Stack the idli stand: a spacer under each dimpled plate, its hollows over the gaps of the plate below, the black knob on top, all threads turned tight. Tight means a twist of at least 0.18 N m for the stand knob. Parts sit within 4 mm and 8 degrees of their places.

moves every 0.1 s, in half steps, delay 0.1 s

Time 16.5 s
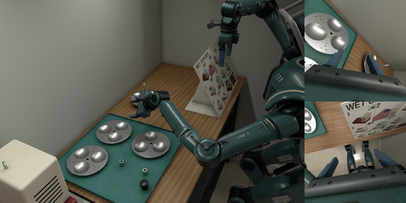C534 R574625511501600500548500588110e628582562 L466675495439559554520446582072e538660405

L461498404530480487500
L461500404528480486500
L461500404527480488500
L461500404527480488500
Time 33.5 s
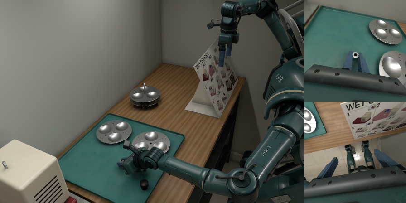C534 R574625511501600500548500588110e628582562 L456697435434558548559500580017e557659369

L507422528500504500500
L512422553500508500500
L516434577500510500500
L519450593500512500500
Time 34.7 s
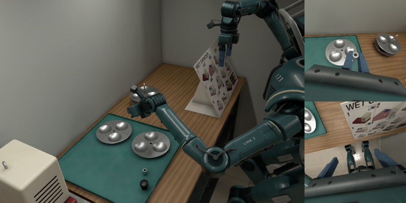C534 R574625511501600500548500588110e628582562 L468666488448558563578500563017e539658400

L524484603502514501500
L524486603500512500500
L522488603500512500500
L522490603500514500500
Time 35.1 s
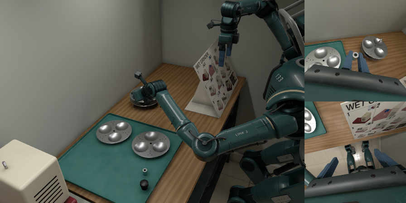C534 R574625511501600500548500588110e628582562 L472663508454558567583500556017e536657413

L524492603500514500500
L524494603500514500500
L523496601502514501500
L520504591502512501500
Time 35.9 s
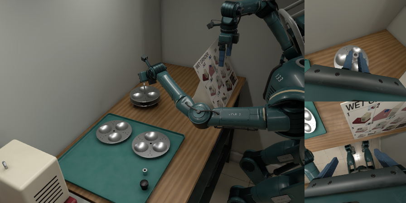C534 R574625511501600500548500588110e628582562 L481663548467558575592500540017e539652446

hold
hold
hold
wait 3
L495502513
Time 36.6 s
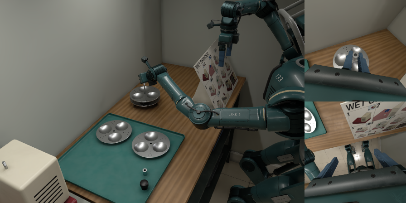C534 R574625511501600500548500588110e628582562 L481664548467558575592500540017e539652446

L490506524500502500500
L491510526
L491512520
L494518513
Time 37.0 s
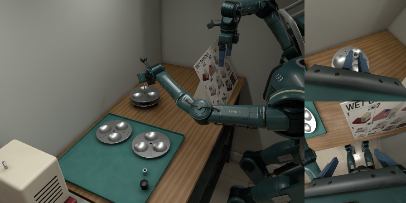C534 R574625511501600500548500588110e628582562 L479666552468558575592500539017e541650453

L498524506
L500538500
L501550498
L500558500
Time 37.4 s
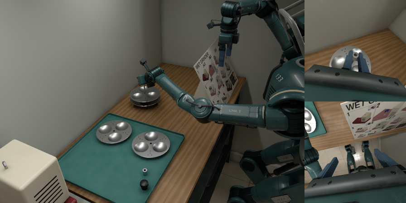C534 R574625511501600500548500588110e628582562 L479672553468558575592500539017e542652454

L500558500
L500542500
L500526500500500500521
hold
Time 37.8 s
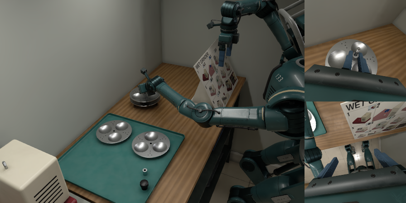C534 R574625511501600500548500588110e628582562 L479683553468558575592500539017e544657454

L500504500
hold
hold
hold
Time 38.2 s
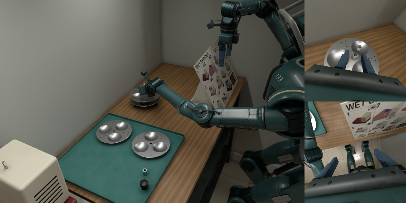C534 R574625511501600500548500588110e628582562 L479685553468558575592500539038e544657454

L506488489
L511474474500500500534
L511460451503496497500
L509450436506494489500
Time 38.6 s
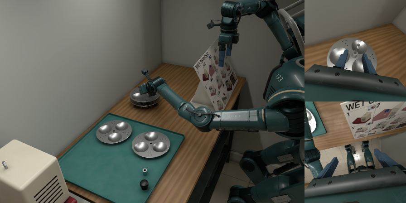C534 R574625511501600500548500588110e628582562 L480681549468558575592500540047e542658449

L499460428510490482500
L487474428515484475500
L477484431516482472500
L476490435516482472500
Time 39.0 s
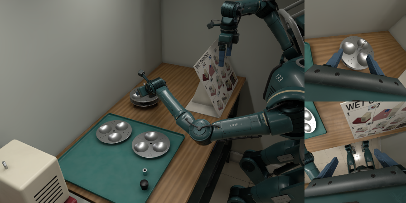C534 R574625511501600500548500588110e628582562 L478673532469555577585480549072e538661430

L477492437516482472500
L477494437514484471500
L475496438513484473500
L476500439515482474500
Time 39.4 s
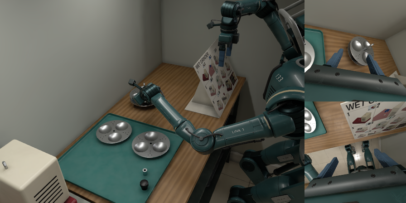C534 R574625511501600500548500588110e628582562 L473671518470553579571457556072e538663421

L477500437515482474500
L475500437515482474500
L475500438515482474500
L475504438516482472500
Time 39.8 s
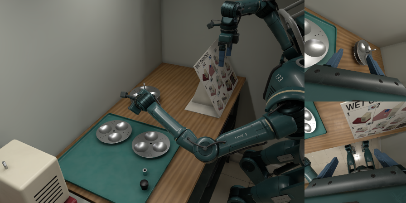C534 R574625511501600500548500588110e628582562 L468671506469550581555439558072e539665414

L475506437516482472500
L475508437513482473500
L475508437513482473500
L477510437515482474500
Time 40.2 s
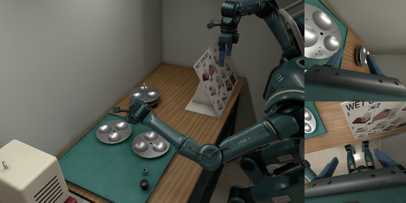C534 R574625511501600500548500588110e628582562 L463672492468547582532423556072e540666406

L475512437515482474500
L475512437515482474500
L475512438515482474500
L475516438515484474500
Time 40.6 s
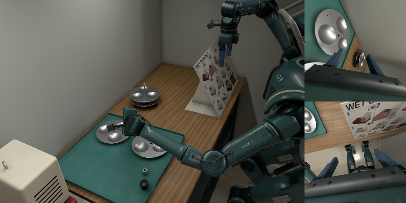C534 R574625511501600500548500588110e628582562 L458675478466544583507413549072e542667400

L476522439515484474500
L480526447512484477500
L487524464507490486500
L493520483503496492500
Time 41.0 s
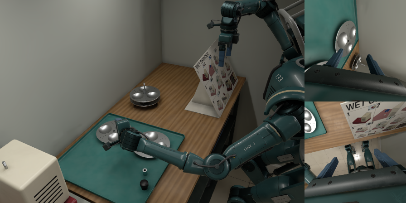C534 R574625511501600500548500588110e628582562 L453680465464541584486409539072e544668397

L498512495501498498500
hold
hold
hold
hold
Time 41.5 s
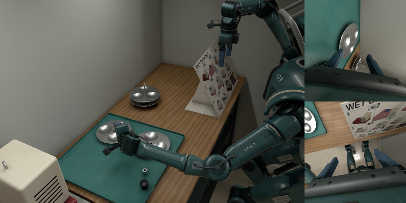C534 R574625511501600500548500588110e628582562 L453682464464541584484409538072e544668397

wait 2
L496514507
L494528513
L492536518
L494534519
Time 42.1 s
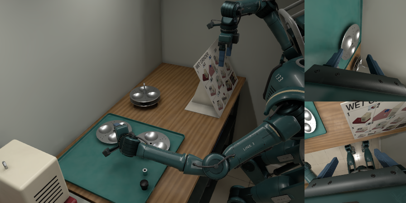C534 R574625511501600500548500588110e628582562 L451687467464541584484409538072e543670400

L494526517
L494516513
L494508513
L495504513500502500500
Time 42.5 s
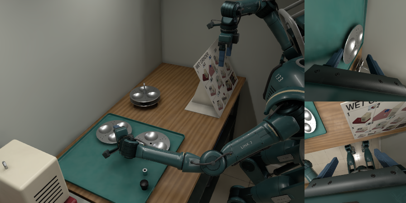C534 R574625511501600500548500588110e628582562 L450690469464541584484409538072e543670404

L495502513
L494502511
L498502506
L499502502
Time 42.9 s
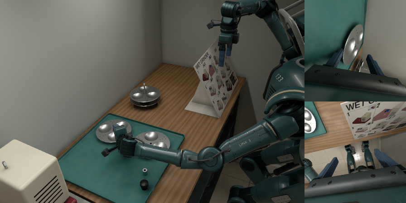C534 R574625511501600500548500588110e628582562 L449691472465541584484409538072e541669407

hold
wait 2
L500500500500500500460
L500500500500500500460
L500500500500500500460
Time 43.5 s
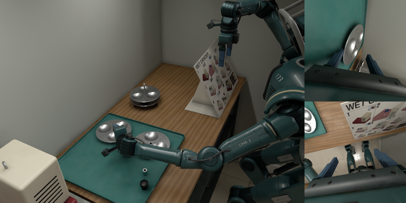C534 R574625511501600500548500588110e628582562 L449691472465541584484409538065e541669408

L500500500500500500460
L500498500500500500460
L500498500500500500460
L500500500500500500467
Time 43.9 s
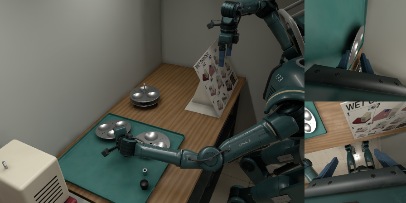C534 R574625511501600500548500588110e628582562 L449691472465541584484409538024e541669408

hold
L500500500
hold
hold
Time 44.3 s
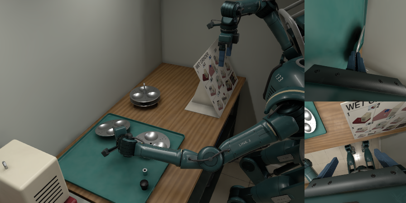C534 R574625511501600500548500588110e628582562 L449691472465541584484409538003e541669408

hold
L500492500
L500476500
L503450503500500500500
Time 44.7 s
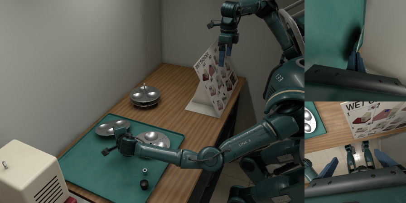C534 R574625511501600500548500588110e628582562 L449690472465541584484409538003e541669407

L507424511502500501500
L514406526504502501500
L524402540508504503500e495486496
L532408555509504503500e496494505
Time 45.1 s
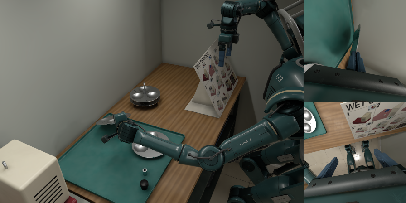C534 R574625511501600500548500588110e628582562 L451673476465540585485408537002e540665404

L538420568509504503500
L544430576511506504500
L548440582513506505500
L551454587513506505500
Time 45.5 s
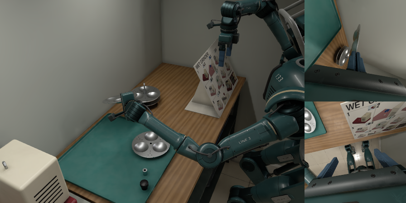C534 R574625511501600500548500588110e628582562 L460656491467533589488405530002e539664406

L553470592513508505500
L555486593513508505500
L555504593513508505500
L554520590513508505500
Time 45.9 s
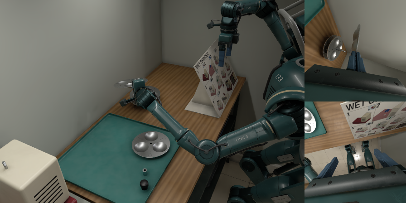C534 R574625511501600500548500588110e628582562 L472651512471523593493403522002e539666413

L552530588513506505500
L546542575511506504500
L535550558508504503500
L521548537504502501500
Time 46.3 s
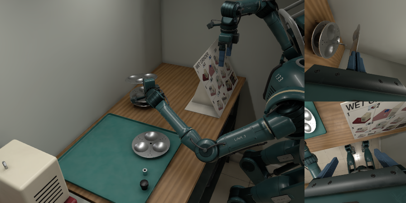C534 R574625511501600500548500588110e628582562 L483659530475514596497401514002e543674422

L509534516502502501500
L503518503
L501508498
hold
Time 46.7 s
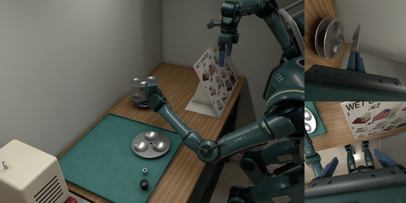C534 R574625511501600500548500588110e628582562 L485665533476513596497401513002e545678425

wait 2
L500498500502500501500
hold
L500500500
hold
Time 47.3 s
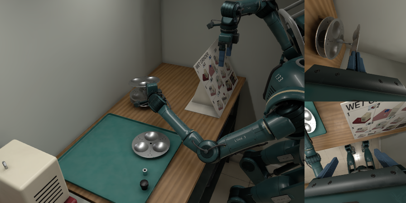C534 R574625511501600500548500588110e628582562 L485665533476513596498401512002e545678425

hold
L498506499
L498514499
L500518500
L500514500
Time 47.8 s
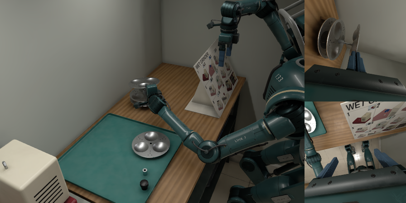C534 R574625511501600500548500588110e628582562 L484667533476513596497401512002e546679425

L500510500
L500502500501500498500
hold
hold
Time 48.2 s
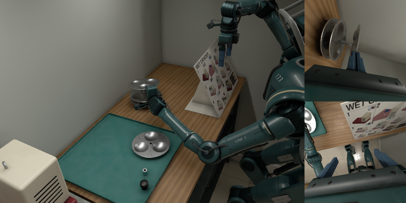C534 R574625511501600500548500588110e628582562 L484669533476513596497401512002e546680426

hold
L500510500
L500522500
L500532500
L501536498
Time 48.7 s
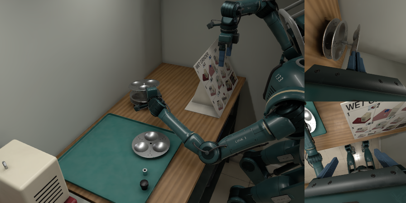C534 R574625511501600500548500588110e628582562 L484671533476513596497401512002e547681426

L501528498
L500520500500500500516
L500514500
L500516500
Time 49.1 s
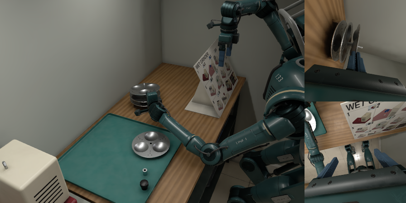C534 R574625511501600500548500588110e628582562 L484678533476512596497401512007e549683427

L500516500
L500512500
L500506500
hold
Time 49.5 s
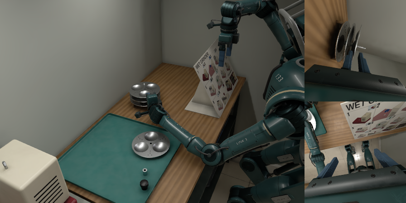C534 R574625511501600500548500588110e628582562 L484681533476512596497401512018e550684427

hold
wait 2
L503500484
L509498467499500502520
L511498449495500502500
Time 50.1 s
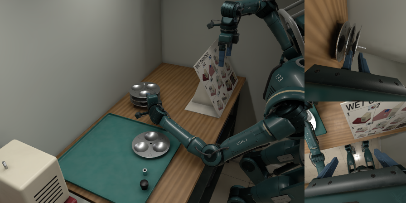C534 R574625511501600500548500588110e628582562 L485681531476513596497401512019e550685423

L512496434490498503500e504504432
L509496423481496506500
L504496419473496510500
L503496418468496512500
